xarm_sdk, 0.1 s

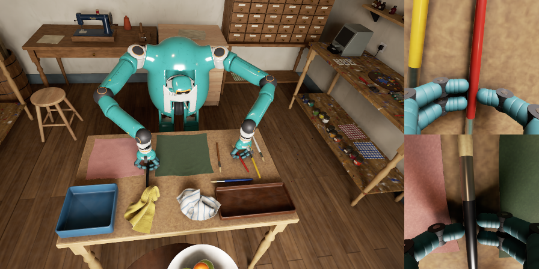R 524 -190 1, 0 1 -100, 0 100 1, 13, tips 0 -17 129, 12 14 130, -12 14 131. L 484 311 2, 1 -1 -100, 23 -97 2, 9, tips 0 14 129, 12 -12 130, -12 -12 130. Base. Camera 1316 -80 1000, -71 14 -69, 13 99 7
right.set_servo_cartesian([524.0, -190.4, 1.4, 179.7, 0.0, 179.9])
right.set_gripper_position(89)
right.move_thumb(0.0, -16.6, 129.2)
right.move_index(11.5, 13.7, 130.5)
right.move_middle(-11.5, 13.7, 130.5)
left.set_servo_cartesian([483.5, 310.6, 1.6, 179.1, -0.1, 13.5])
left.set_gripper_position(62)
left.move_thumb(0.0, 14.3, 128.9)
left.move_index(11.5, -11.5, 129.9)
left.move_middle(-11.5, -12.3, 129.7)
base.move(0.0, 0.0, 0.0)

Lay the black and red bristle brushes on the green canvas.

right.set_servo_cartesian([524.1, -190.4, 10.4, 179.6, 0.1, 179.9])
right.set_gripper_position(0)
right.move_thumb(0.0, -14.5, 128.3)
right.move_index(11.5, 11.4, 129.6)
right.move_middle(-11.5, 11.4, 129.7)
left.set_servo_cartesian([483.5, 310.6, 10.6, 179.1, -0.2, 13.5])
left.set_gripper_position(36)
left.move_thumb(0.0, 12.3, 127.9)
left.move_index(11.5, -9.5, 129.0)
left.move_middle(-11.5, -10.7, 128.9)
base.move(-0.2, -0.1, 0.0)
